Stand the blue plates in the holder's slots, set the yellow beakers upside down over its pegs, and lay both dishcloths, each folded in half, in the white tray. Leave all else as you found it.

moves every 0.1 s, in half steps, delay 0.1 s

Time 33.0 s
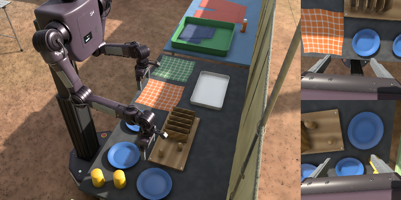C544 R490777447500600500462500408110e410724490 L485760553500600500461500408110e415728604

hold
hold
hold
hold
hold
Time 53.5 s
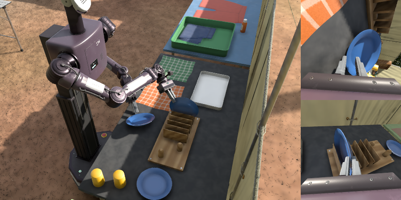C544 R531782535549556433436471429006e449738501 L472816546530554422519416449024e391751639

hold
hold
R499498499
hold
hold
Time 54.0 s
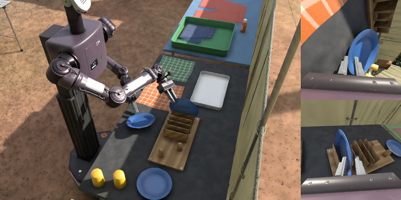C544 R531782535549556433436471429024e449738501 L472816546530554421519416450008e391751639

hold
hold
hold
R497496500
R496496501
R496496501
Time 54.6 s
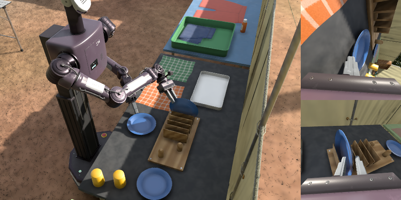C544 R531782535549556433436470429024e449738501 L472816545530554421519416450000e392751639

R494496500
R494496503
R494496503
R490492507
R486486511 L497498500
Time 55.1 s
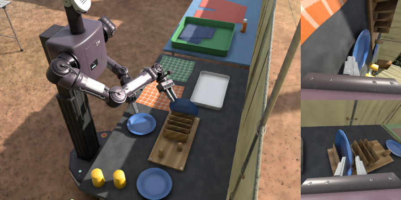C544 R530781536549556433436470429024e449738502 L472816546530554421519416450000e391751639

R480476511500496497500 L497490500
R475468503503490494500 L497478500
R475464480506484492500 L503462497503500500500
R478462457507478490500 L510448493506500497500
R482462433507474487500 L521438488510502490500
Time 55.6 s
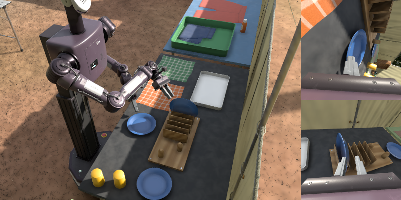C544 R525773536558555440443475422024e447739493 L472809546530555422519416448000e391750640

R487464418509472486500 L536432482514504486500
R495466409507470487500 L551430475519504482500
R501468407506470489500 L563432470521504479500
R504470404504472490500 L567432468524502476500
R508472405504474490500e433446400 L567434468526502475500
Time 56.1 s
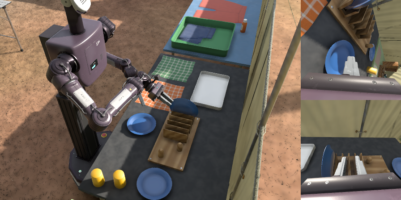C544 R523764512578551463464487407024e435733459 L486791539537562431504424435000e398756637

R514476405503474492500 L564436471527500476500
R521478404500474494500 L564438471527500476500
R527482407500474494500 L560442470529500478500
R534484411499474496500e445452458 L556446471530498479500
R536486420497474497500e461464474 L551452475529496481500
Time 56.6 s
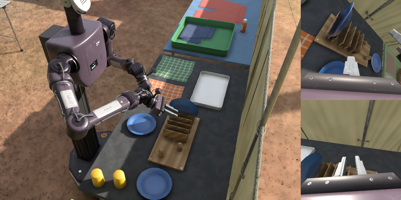C544 R529759485587546484488490401024e416718437 L503774530551568448489445417000e423767629

R538488433497478497500e476474484 L550456479529494481500
R529492452497482500500e490486493 L544458479529494481500
R519494473497488500500e499494499 L540460478530496482500
R507494487 L533464476531496483500
L527468479531496483500
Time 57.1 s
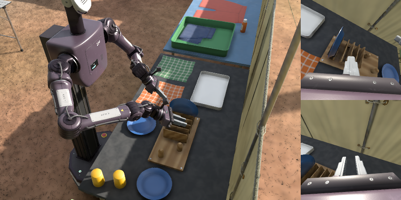C544 R537757471589545497504487401024e410711433 L516765525565570469486471405000e469756626

R497498503500500500500 L523474480531494483500
L519478482531494486500
L513482485533494488500
R499498501 L509488486531496489500
L506492489528496489500
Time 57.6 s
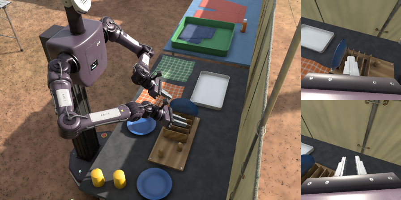C544 R538757471589545498504487401024e410711433 L522758519576565494490503401000e486745610

L502494493526496492500
L499494496518496493500
L499498499513498496500
hold
hold
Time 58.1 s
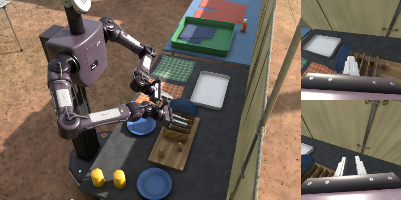C544 R537757471589545498504487401024e410711433 L523757516580559511494525403000e490740599

hold
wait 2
R500498506 L497498503
hold
L499498504
hold
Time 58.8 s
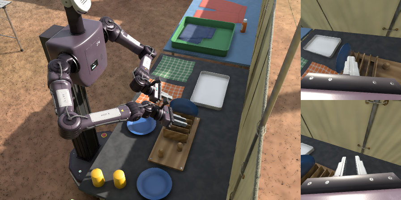C544 R538757471589545498504487401024e410711433 L523757516580559510494525403000e490740599

hold
R496500501496500501500 L493502504496498501524
R493504501491502506500 L487506507490498504500
R487510498486506511500 L479512512483500508500
R482514498481508515500 L472518517476498512500
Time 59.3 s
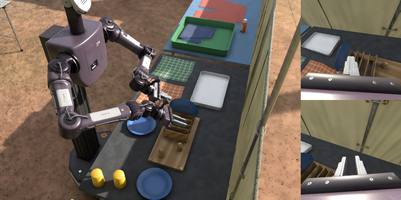C544 R537758471588548495503483401024e410711433 L521758517579561508494520402000e490741600

R475522497477508517500 L466524519470498515500
R469530494474508519500 L460532522467498515500
R461536488473510521500 L454538525467498515500
R455540488473510521500 L450542526467498515500
R449548488473508521500e520504509 L449548528467498515500
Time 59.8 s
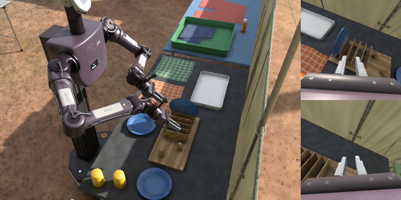C544 R528766468577559476500461408024e414711434 L510767523569572490495490401024e483748614

R445554484473508521500 L446552530467498515500
R442556481471508522500 L444554532466498517500
R438560479473508524500 L443558530466498517500
R437564475474508522500 L440560530467498515500
R435568471473508521500 L440562530467498515500
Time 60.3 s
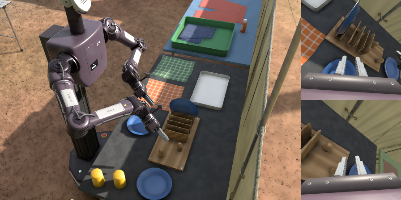C544 R514780464563564456504441419024e417715436 L497781530559575470501462408024e475748636

R434570467471506522500e507530516 L440562530466498517500
R434570467471506522500e508532517 L439564532466498517500
R435568462473506521500 L440562533467498515500
R437568458473506521500 L443558530467498515500
R447562460474504519500 L447554526466500517500
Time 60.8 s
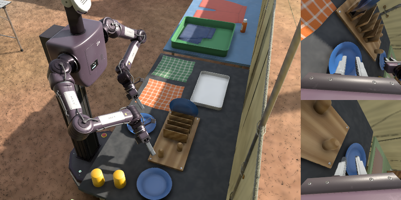C544 R495801453546560435515422439024e418723440 L480800539548569446512433426024e475738649

R457554464480504517500 L452550525466500517500
R469538471484502513500 L459542521469500514500
R479524481490500507500 L466534517473500512500
R489510491496502504500 L476522512481500510500
L484512507487500507500
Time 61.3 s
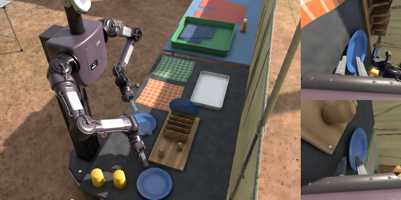C544 R486812445538554425524416451024e419728443 L469812545540557428523418448024e467737657

R497498500500500500500 L491504503
R499498499
hold
L499500499
hold
hold
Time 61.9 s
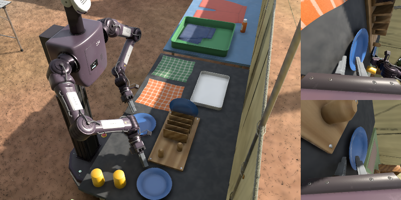C544 R486812445537554425524416451024e418728443 L468813546538555426525416451024e466737657

L499498499
R499498499
L499500499
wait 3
R499502496
R502508490
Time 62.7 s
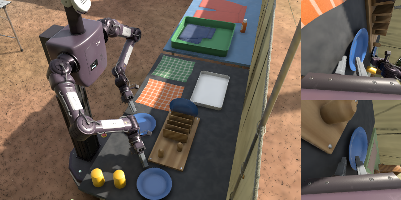C544 R486812445537554425524416451024e419728443 L468813545538555426525416451024e466737657

R509510483
R512510480
R512510480
R507506482
R503502486
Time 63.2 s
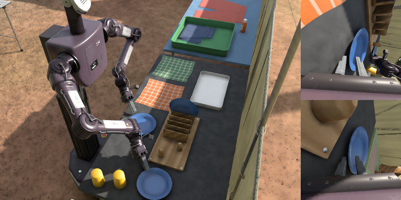C544 R489815440537554425524416451024e422725443 L468813545538555426525416451024e466737657

R503500492
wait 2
R499500499
hold
R499500499500500500476
hold
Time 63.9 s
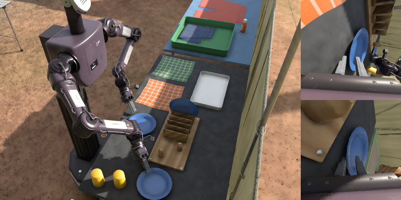C544 R490816438537554425524416451024e423724443 L468813545538555426525416451024e466737657

hold
hold
hold
hold
hold
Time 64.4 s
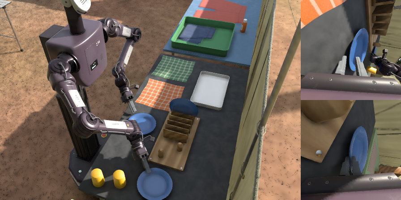C544 R490816438537554424524416452006e423724443 L468813545538555426525416451024e467737657

hold
R497490503
R497478503
R499466504506500500500e489488489
R503452506507500499500
R508444511510502496500
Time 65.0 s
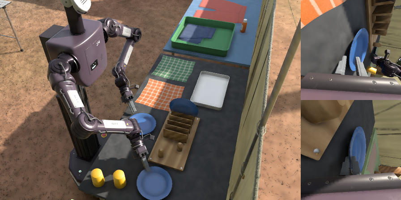C544 R490812438537556426524417450005e421722441 L468813545538555426525416451024e466737657

R512444519514502492500
R517448528521502488500
R522452537527502485500
R525452543528502483500e490488493
R528452548530502485500e499490496
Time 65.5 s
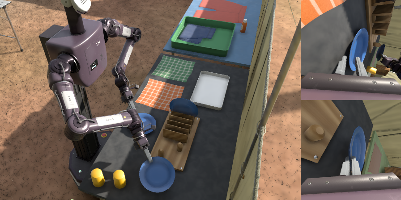C544 R493799443540564434518424437005e414720437 L468813545538555426525416451024e466737657

R529450553530502485500e501494499
R528450557530504485500e506496500
R529448561533504485500
R530448565533502485500
R530448568531502486500
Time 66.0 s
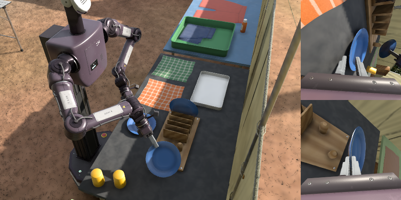C544 R502785459549575457505447415005e414718436 L468813545538555426525416451024e466737657

R532448570531502486500
R533448574531502486500
R533448577531502486500
R533448580531504486500e530496513
R533450582533504488500
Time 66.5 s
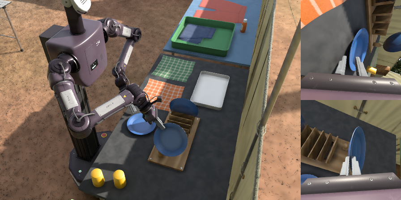C544 R512771479558579479498476403005e419719439 L468813545538555426525416451024e466737657

R531452584533502488500
R530456582533504488500
R529460581533504491500
R526464578533504491500
R520472570530506490500
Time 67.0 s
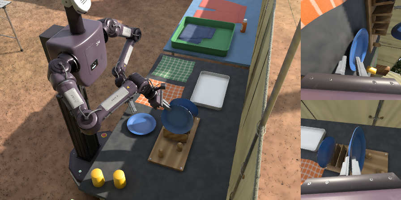C544 R521759502566575502493508401005e427720444 L468813545538555426525416451024e466737657

R513480557527506493500e511512514
R508486540520504495500
R504490524513502496500
R500494511
hold
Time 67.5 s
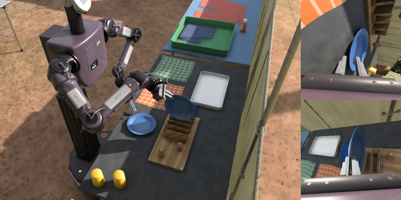C544 R525754516570570515490530405005e430724448 L468813545538555426525416451024e466737657

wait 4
R496498499
hold
hold
hold
R499508499501500499500
R500520500503498497500
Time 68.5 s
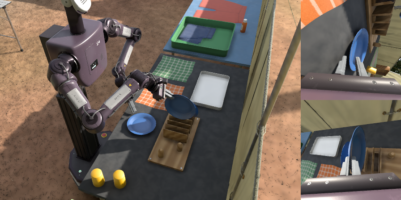C544 R525754516570570515490530405005e430724448 L468813545538555426525416451024e466737657

R499536501506496497500
R499548501506496497500
R500558500
R497562500e483518500
R497560500e486514500
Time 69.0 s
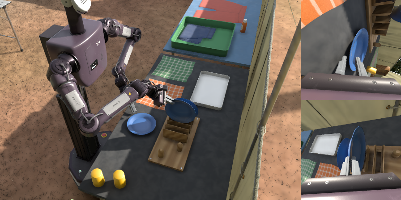C544 R526766516571568519493534406005e425729447 L468813545538555426525416451024e466737657

R497554500e489516503
R496542499e491514503
R496526499e496508501
R497516500
R497508500
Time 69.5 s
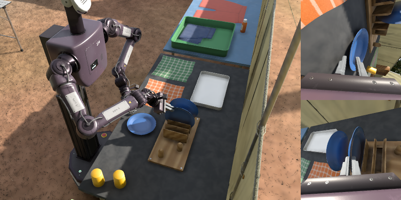C544 R526779516571568519493534406005e422733447 L468813545538555426525416451024e466737657

hold
hold
L503502494
L506504489499500499500
R499498499 L509508483
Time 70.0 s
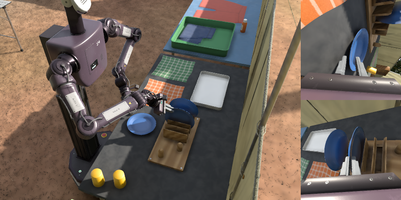C544 R526781517571568519493534406005e422733448 L468813545538555426525416451024e467738657

L513510479e512510480
L513508479e513510479
L509506480
L504502484
L503500492
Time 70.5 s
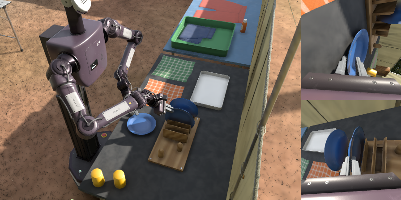C544 R526781516571568519493534406005e422733448 L472816540539554425524416452024e469741652

hold
L499500499
hold
hold
R497498500500500500540 L497498500499500501476
R497498500500500500540
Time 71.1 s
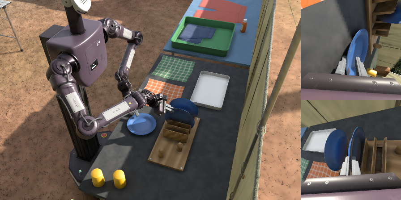C544 R526781516571568519493534406005e422733448 L472816538539554425524416452024e469741652

R497498500500500500540
R497498500500500500540
R497498500500500500540
R499498499500502500540
R499500499500502500539
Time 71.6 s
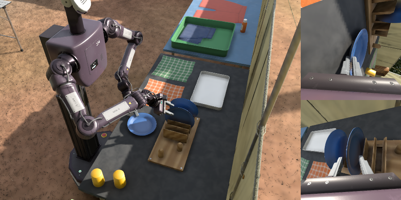C544 R526781516570568519493534406045e422733448 L472815538538553425525415453006e469741652

hold
hold
hold
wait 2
R497496500501498499500
R496494501
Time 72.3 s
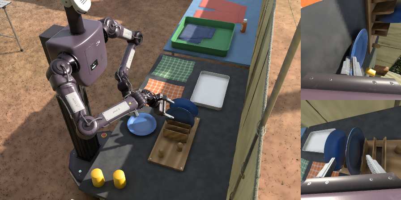C544 R526781516571568519492534406084e422733448 L472815538539553424524415453006e469741652

R494494500499498499500 L497492500504498501500
L499480499
R494496500 L500464497506500500500
R494494500 L504448493507502499500
R489488497 L509440483511502494500
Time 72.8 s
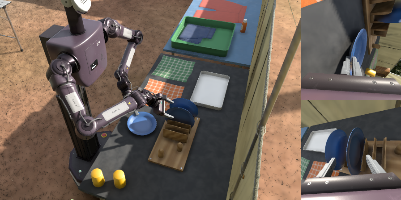C544 R525780516571568520494534406084e421733447 L472813538539555426525417451006e469739653

R479484493 L513438473517502489500
R465482481 L519438462521502485500e527508468
R452482468499500501500 L525442456526504483500e535512452
R441488451497498503500 L529444452527504482500e535516444
R433498437497498506500 L530446454529504481500
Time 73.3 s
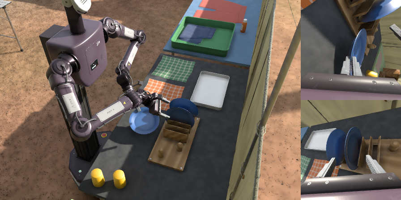C544 R518776512571568519494533406084e415731442 L477796531543565437516426435006e475739648

R429510427496498507500 L530446454529502481500
R429516421494498506500 L533448454529502481500
R432518419493498504500e416456468 L537448455529502481500
R432520419494498506500 L539452459529502481500
R432520419494498506500 L540454461529500481500
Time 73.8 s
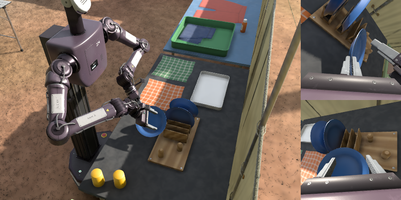C544 R499779492567572517494528404084e393721432 L487782517554572456502446416006e480747629

R432520419493498507500 L541454462529500481500
R435520419491498506500 L540456464529500481500
R436520417491498506500 L540460467529500481500
R433520417491498508500 L541462471529500481500
R435518416491498508500 L540464475529500481500
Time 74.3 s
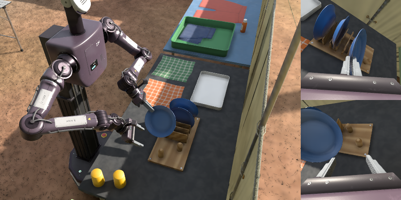C544 R481785468562577514494522403084e371707430 L499770506567571477495473404006e484748606

R436520417490496507500 L540468478529500481500
R436520417489496508500 L537472481529500481500
R436520414487498510500 L534476486527498482500
R437518413487498510500 L531478492527496482500
R444516420486496511500 L527482496526498483500
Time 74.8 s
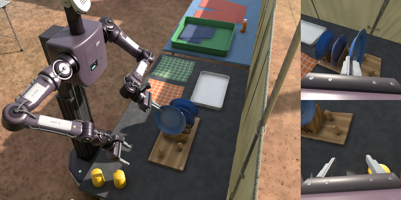C544 R463790444555583507496512401084e359695433 L510762500579561496493502400006e488740589

R453512429486496511500 L521486502523498486500
R464508446489498508500 L516492504517498489500
R475506466493498507500 L508494503510498493500
R487502487496500504500 L503496503504500496500
hold
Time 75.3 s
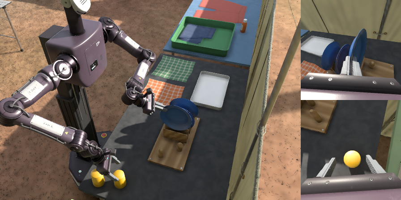C544 R452794427548588500499501400084e356690434 L515759499585551509497522403006e489735583

L499498504
hold
R499498501
hold
R500498503 L499498504
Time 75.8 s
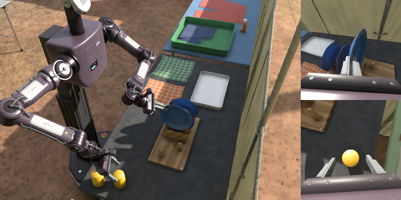C544 R451794426547588499498500400084e356690434 L516759499586551509497523403006e489735583

hold
hold
L499498504
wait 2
L497506506503498497500
L498516507503496497500
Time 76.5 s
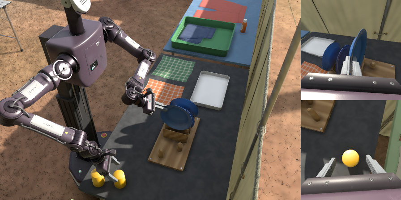C544 R451794426547588499498500400084e356690434 L516760500586551510497523403006e489735583

L500532508503494497500
L500548508503496497500
L499558504503498497500
L497558503
L499556504
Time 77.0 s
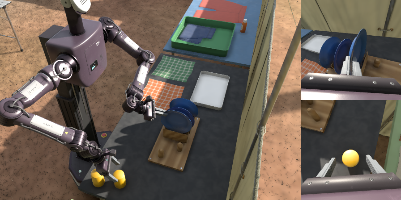C544 R451794426547588499498500400084e356690434 L516770501586549514501526404006e488736581

L499550504
L499538504
L500524503
L499514501
L497506503
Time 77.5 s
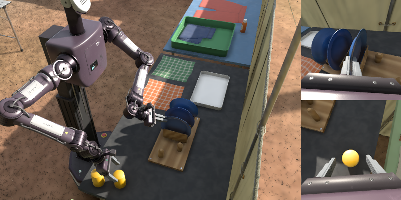C544 R451794426547588499498500400084e356690434 L516783501586549514501526404006e486739581

L497500503
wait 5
L500496503
hold
hold
hold
R501506504
R503516506
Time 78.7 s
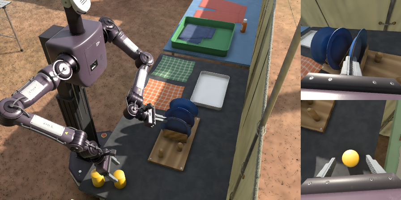C544 R451794426547588499498500400084e356690434 L516784501586549514501526404006e486739580

R504528504
R507540504
R508544503
R510542504499500501500
R507532504
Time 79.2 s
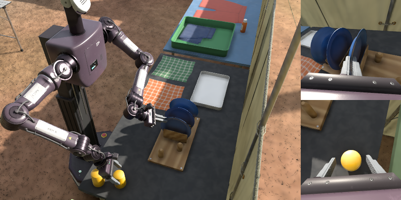C544 R453802427547588499498500400084e360696432 L516784501586549514501526404006e486739580

R503520503
R500508503
R499500501
R499498501
hold
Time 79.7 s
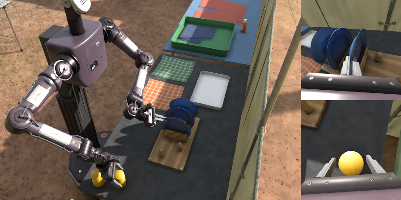C544 R455809427547588499498500400084e363700431 L516784501586549514501526404006e486739580

R500498503500500500460 L499498501500500500518
R500498503500500500460
R500498503500500500460
L499498504
R499496501500500500460
R497498503500500500460
R500496503499500499490
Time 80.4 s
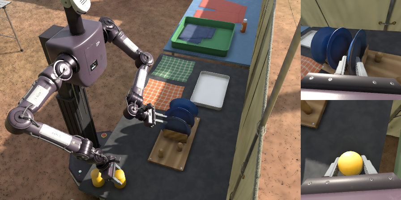C544 R455809427546589499498500400057e363700431 L516784501586549514501526404024e486739580

R500488503499500499490 L497498503
R501480504500500500490 L496496501
R513470510 L496496501
R527462516499502499500 L496496501
R546456527 L494496503
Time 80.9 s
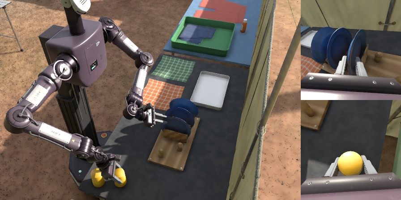C544 R455806427547588499498500400057e362699432 L515784501586549514501526404024e486739580

R559458538499502499500 L494496503
R570462546 L490494501
R576466549e554536489 L482490501499500501500
R579468552e561540491 L472490502497502503500
R577470553500498497500e567540497 L465494507497504506500
